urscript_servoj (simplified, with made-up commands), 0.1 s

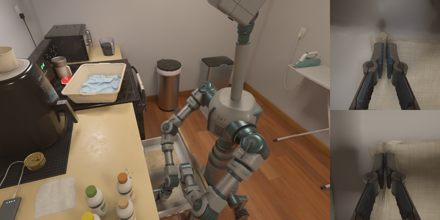R joints 62 -4 -105 67 -150 66 -89, 474 107 20, 42 1 -91, 5 -100 1, 2. L joints 62 23 -113 106 -134 84 12, 281 113 18, -1 26 -97, 100 4 1, 4. Torso joints 220. Base. Camera 568 614 1170, -21 -75 -62, -97 26 1
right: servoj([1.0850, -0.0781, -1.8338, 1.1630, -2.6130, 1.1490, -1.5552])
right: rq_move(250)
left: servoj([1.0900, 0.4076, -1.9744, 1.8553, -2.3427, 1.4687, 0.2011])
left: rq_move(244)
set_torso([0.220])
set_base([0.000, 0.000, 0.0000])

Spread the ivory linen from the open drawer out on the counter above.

right: servoj([1.0685, -0.0729, -1.8135, 1.1593, -2.6272, 1.1554, -1.5720])
right: rq_move(255)
left: servoj([1.0779, 0.4130, -1.9805, 1.8440, -2.3621, 1.4527, 0.2084])
left: rq_move(201)
